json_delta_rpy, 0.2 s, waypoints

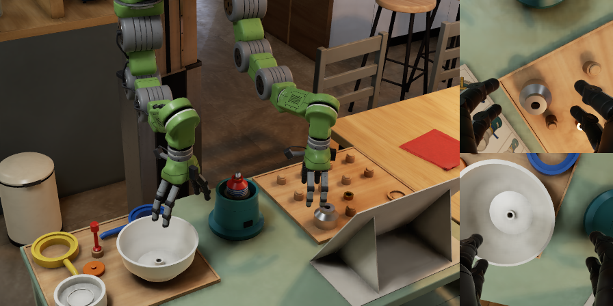R 493 -368 184, 0 0 -100, -14 99 0, 126, tips 18 -74 147, 18 74 147, -18 74 147, -18 -74 147. L 598 5 122, -1 0 -100, -77 64 0, 92, tips 19 54 147, 18 -54 147, -18 -54 146, -18 54 147. Base. Camera 1540 -1131 1144, -64 56 -53, 65 76 2

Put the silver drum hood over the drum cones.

{"right": {"position": {"x": 0.2, "y": 0.1, "z": -0.2}, "rotation": {"roll": -0.1, "pitch": 0.1, "yaw": 0.0}, "ring": {"ring_x": 0.0, "ring_y": 0.1, "ring_z": 0.0}}, "left": {"position": {"x": 22.3, "y": 25.7, "z": -15.9}, "rotation": {"roll": 0.0, "pitch": -0.5, "yaw": 0.0}, "thumb": {"thumb_x": -0.1, "thumb_y": 0.1, "thumb_z": 0.0}, "index": {"index_x": 0.0, "index_y": -0.3, "index_z": 0.0}, "middle": {"middle_x": 0.0, "middle_y": -0.3, "middle_z": 0.0}, "ring": {"ring_x": 0.0, "ring_y": 0.3, "ring_z": 0.0}}, "base": {"forward": 0.0, "left": 0.2, "turn_left": 0.0}}
